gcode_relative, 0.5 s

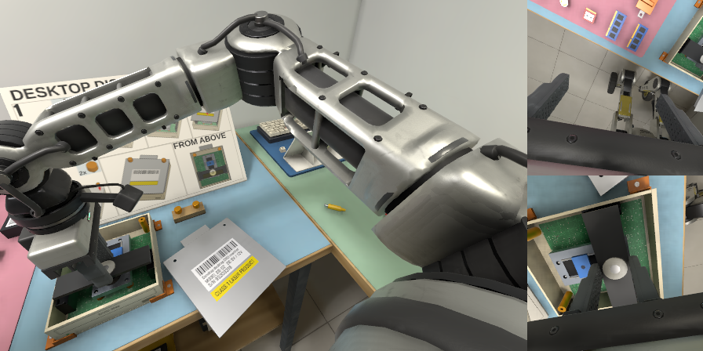R 418 18 58, -1 0 -100, -97 23 1, 35. L 371 253 256, 0 0 -100, 0 -100 0, 110. Head -40 38. Camera 106 -56 393, 60 -51 -62, -64 -77 0

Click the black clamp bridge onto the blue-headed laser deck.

T1 G91 G1 X1.0 Y0.8 Z-8.9 A0.0 B0.0 C0.0 S24.7
T2 G91 G1 X0.0 Y0.1 Z0.0
